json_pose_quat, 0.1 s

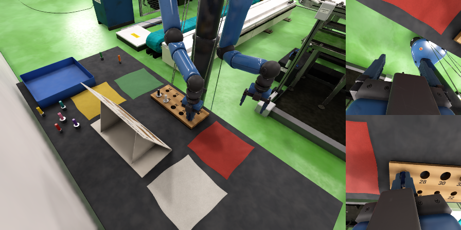R 426 184 53, 0 0 -100, -1 -100 0, 13. L 250 440 122, 0 0 -100, 0 -100 0, 94. Base. Camera 1034 413 786, -58 -32 -75, -51 86 3
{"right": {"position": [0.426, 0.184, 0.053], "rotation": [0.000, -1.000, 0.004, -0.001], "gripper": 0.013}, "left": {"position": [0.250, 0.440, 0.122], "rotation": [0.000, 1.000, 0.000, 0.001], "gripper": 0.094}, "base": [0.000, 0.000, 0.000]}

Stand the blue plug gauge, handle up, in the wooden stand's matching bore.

{"right": {"position": [0.427, 0.184, 0.052], "rotation": [0.001, -1.000, 0.004, -0.002], "gripper": 0.036}}
